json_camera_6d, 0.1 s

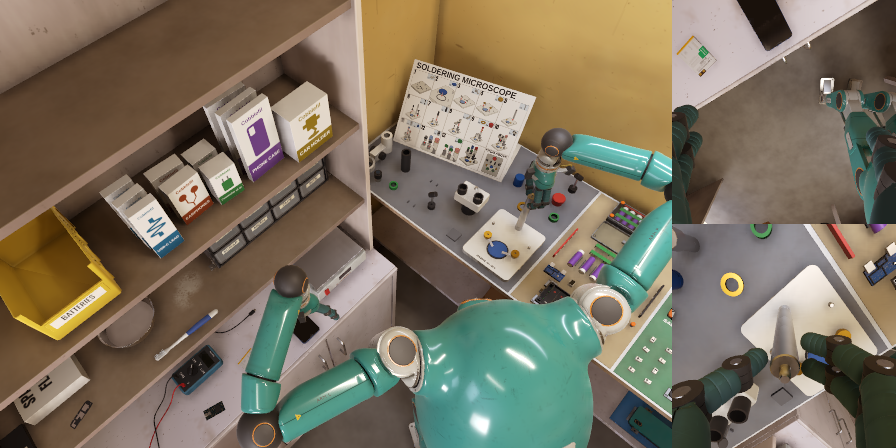R 568 -76 1386, 8 54 84, 10 83 -55, 25, tips 0 -22 145, 12 21 147, -12 21 146. L -75 250 1216, 9 54 83, 98 -21 3, 126, tips 0 75 145, 12 -74 147, -12 -74 147. Base. Camera 1350, -9 -54 -84
{"right": {"position": [0.568, -0.076, 1.386], "rotation": [0.992, -0.129, -0.007, 0.104, 0.830, -0.548], "gripper": 0.025, "thumb": [0.000, -0.022, 0.145], "index": [0.012, 0.021, 0.147], "middle": [-0.012, 0.021, 0.146]}, "left": {"position": [-0.075, 0.250, 1.216], "rotation": [-0.189, -0.813, 0.550, 0.978, -0.209, 0.027], "gripper": 0.126, "thumb": [0.000, 0.075, 0.145], "index": [0.012, -0.074, 0.147], "middle": [-0.012, -0.074, 0.147]}, "base": [0.000, 0.000, 0.000]}

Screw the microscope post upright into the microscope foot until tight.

{"right": {"position": [0.567, -0.076, 1.388], "rotation": [0.992, -0.122, -0.012, 0.096, 0.831, -0.548], "gripper": 0.019, "thumb": [0.000, -0.018, 0.145], "index": [0.012, 0.016, 0.147], "middle": [-0.012, 0.016, 0.147]}, "left": {"position": [-0.075, 0.250, 1.216], "rotation": [-0.189, -0.813, 0.550, 0.978, -0.209, 0.027], "gripper": 0.126, "thumb": [0.000, 0.075, 0.145], "index": [0.012, -0.074, 0.147], "middle": [-0.012, -0.074, 0.147]}, "base": [0.000, 0.000, 0.000]}
